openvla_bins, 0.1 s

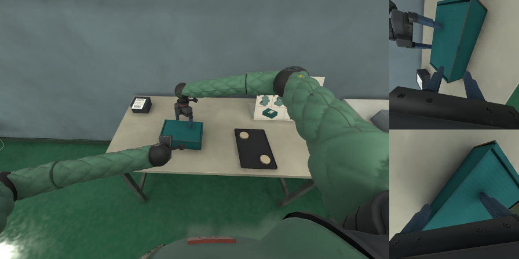R -68 -47 954, -1 79 62, 71 44 -55, 110. L -128 71 790, 5 -13 99, -5 99 13, 44. Base. Head -12 48. Camera 1553, 0 -66 -75

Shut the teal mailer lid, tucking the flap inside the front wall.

128 128 128 128 128 128 255 127 127 129 128 128 128 103 128 128 128 128 128
